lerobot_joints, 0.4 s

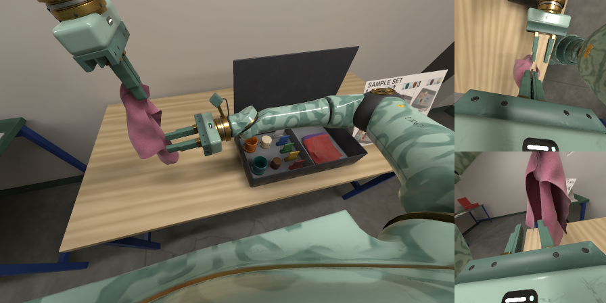R joints 78 37 -97 109 2 24 -125, 393 64 298, -6 100 -4, 100 6 0, 30. L joints 121 31 -91 100 -99 110 -56, 425 87 426, 0 -14 -99, -100 2 0, 2. Torso joints 378. Base. Head -14 55. Camera 123 -17 604, 56 -14 -82, -24 -97 0
{"right_j1.pos": 77.9, "right_j2.pos": 37.1, "right_j3.pos": -97.5, "right_j4.pos": 109.3, "right_j5.pos": 1.8, "right_j6.pos": 23.6, "right_j7.pos": -125.5, "right_grip.pos": 28, "left_j1.pos": 121.0, "left_j2.pos": 30.5, "left_j3.pos": -90.9, "left_j4.pos": 100.2, "left_j5.pos": -98.8, "left_j6.pos": 110.0, "left_j7.pos": -55.5, "left_grip.pos": 2, "t1.pos": 377.9, "forward.pos": 0.0, "left.pos": 0.0, "turn_left.pos": 0.0, "pan.pos": -13.9, "tilt.pos": 55.0}

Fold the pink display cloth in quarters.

{"right_j1.pos": 77.1, "right_j2.pos": 33.0, "right_j3.pos": -96.8, "right_j4.pos": 106.6, "right_j5.pos": 1.7, "right_j6.pos": 23.4, "right_j7.pos": -124.9, "right_grip.pos": 28, "left_j1.pos": 121.0, "left_j2.pos": 30.5, "left_j3.pos": -90.9, "left_j4.pos": 100.2, "left_j5.pos": -98.8, "left_j6.pos": 110.0, "left_j7.pos": -55.5, "left_grip.pos": 0, "t1.pos": 377.9, "forward.pos": 0.2, "left.pos": -0.1, "turn_left.pos": 0.0, "pan.pos": -13.8, "tilt.pos": 55.0}
